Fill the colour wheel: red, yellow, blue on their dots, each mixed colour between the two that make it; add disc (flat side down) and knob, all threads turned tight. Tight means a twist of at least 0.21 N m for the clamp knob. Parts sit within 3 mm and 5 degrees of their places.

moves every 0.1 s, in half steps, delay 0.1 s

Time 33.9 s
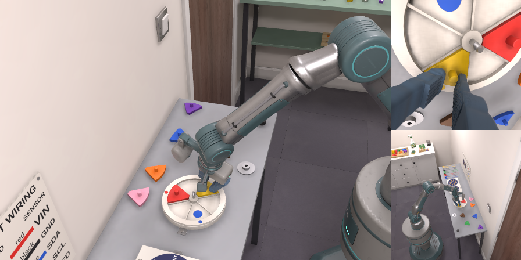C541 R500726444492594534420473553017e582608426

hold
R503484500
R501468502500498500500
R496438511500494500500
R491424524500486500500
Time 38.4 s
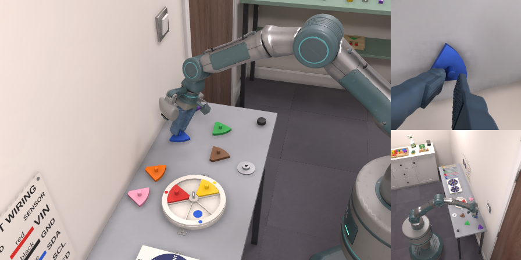C541 R474729503466594493438471427017e573625468

R501506499
hold
hold
R501500499500500500492
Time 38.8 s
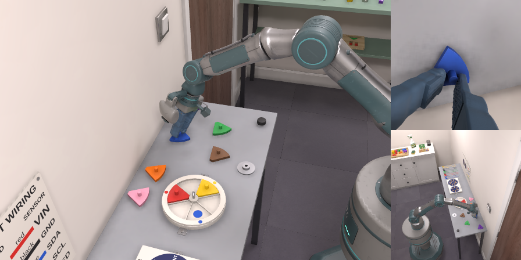C541 R474730503465594493438471427017e573626468

R501500499500500500492
R501500499500500500492
R500500497500500500494
R501498496500500500495
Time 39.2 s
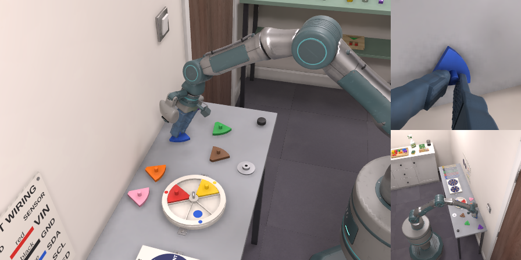C541 R474730503466594492438471427011e573626468

R501498496500500500495
R501492496
R500478497
R500452497
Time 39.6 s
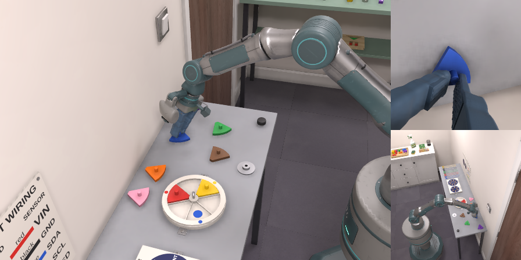C541 R474730503466594492438471427011e573626468

R503424497
R508414476
R514422439497496500500
R519446401496494499500
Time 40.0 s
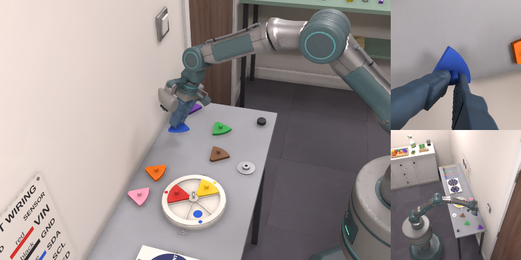C541 R475715498465593492439471426011e578618464

R522472377496494498500
R525492365494492500500
R526498360493492498500
R526498361493492498500
